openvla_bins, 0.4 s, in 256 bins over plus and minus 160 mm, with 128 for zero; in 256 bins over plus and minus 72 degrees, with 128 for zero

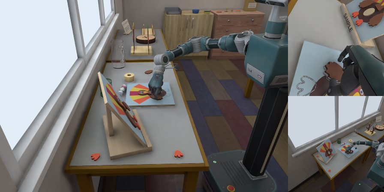R 86 4 1277, 2 86 52, -36 49 -80, 31, tips 16 15 108, 16 78 108, 6 45 63, -10 43 56, -22 42 50. Base. Camera 685, -1 -86 -51

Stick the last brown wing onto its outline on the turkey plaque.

120 89 170 129 159 147 88 127 127 129 127 129 129 128 127 136 128 126 134 128 127 132 128 128 128
